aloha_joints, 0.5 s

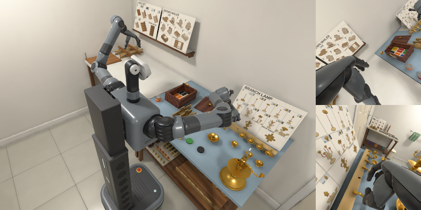R joints 88 49 -95 79 72 -94 152, 695 -268 105, 24 0 -97, -14 -99 -3, 7, tips 17 30 108, 25 63 109, 6 44 75, -13 40 67. L joints 2 89 53 94 97 -107 -4, 399 549 424, 1 0 -100, -98 20 -1, 96, tips 17 13 122, 29 -106 123, 6 -107 125, -18 -107 121. Torso joints 562. Base. Camera -330 -624 966, 51 58 -63, 78 -63 5
[0.034, 1.545, 0.920, 1.637, 1.689, -1.874, -0.067, 1.00, 0.017, 0.013, 0.122, 0.029, -0.106, 0.123, 0.006, -0.107, 0.125, -0.018, -0.107, 0.121, 1.536, 0.848, -1.665, 1.379, 1.254, -1.637, 2.654, 0.07, 0.017, 0.030, 0.108, 0.025, 0.063, 0.109, 0.006, 0.044, 0.075, -0.013, 0.040, 0.067, 0.562, 0.000, 0.000, 0.000]

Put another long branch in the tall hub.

[0.034, 1.546, 0.919, 1.636, 1.690, -1.873, -0.068, 1.00, 0.017, 0.013, 0.122, 0.029, -0.106, 0.123, 0.006, -0.107, 0.125, -0.018, -0.107, 0.121, 1.490, 0.771, -1.660, 1.294, 1.259, -1.638, 2.722, 0.07, 0.017, 0.030, 0.107, 0.025, 0.063, 0.109, 0.006, 0.044, 0.075, -0.013, 0.040, 0.067, 0.562, 0.000, 0.000, -0.001]
